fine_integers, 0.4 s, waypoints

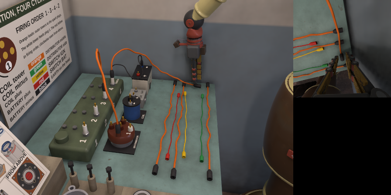R 113 -534 854, -13 5 -99, -85 -53 8, 27. Base. Camera 969 184 1471, -51 -65 -55, -78 62 0
11270,-53441,85435,27199,-15178,-2080,2679,0,0,0

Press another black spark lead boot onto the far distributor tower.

11276,-53391,84481,28412,-13827,-1642,2682,0,-5,-2
